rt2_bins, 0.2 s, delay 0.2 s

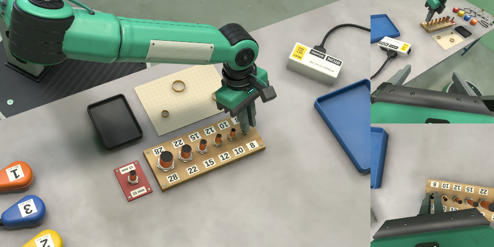R 712 -251 59, 34 -10 -93, -28 -96 0, 9. L 585 99 110, 12 -78 -61, -98 -20 5, 110. Camera 859 -941 1190, -20 47 -86, 87 49 7

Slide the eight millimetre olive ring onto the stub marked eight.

0 127 128 126 128 128 128 244 128 128 128 128 128 128 0
